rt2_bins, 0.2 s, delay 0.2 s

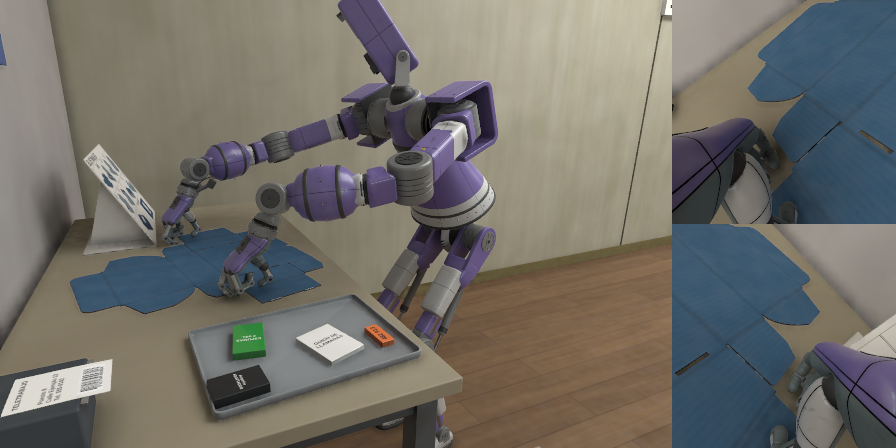R 663 -319 801, -20 -4 -98, 96 21 -20, 26, tips 17 18 106, 17 75 107, 6 43 74, -10 40 66. L 645 128 801, -20 2 -98, -97 13 20, 26, tips 16 -18 106, 17 -75 107, 6 -43 74, -10 -40 66. Base. Camera 987 994 1230, -53 -80 -29, -83 55 -1

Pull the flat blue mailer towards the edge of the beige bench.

0 126 130 129 128 128 128 184 128 128 128 128 128 128 128 128 128 128 128 128 126 126 128 128 128 128 184 128 128 128 128 128 128 128 128 128 128 128 128 128 128 128
